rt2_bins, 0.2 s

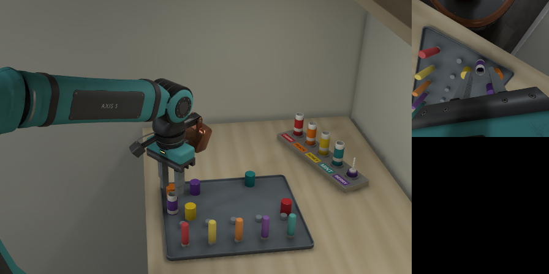R 282 321 81, 0 0 -100, -82 57 0, 37. Camera 486 -692 823, -10 86 -51, 99 12 0

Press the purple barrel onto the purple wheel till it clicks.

0 128 128 128 128 128 128 168
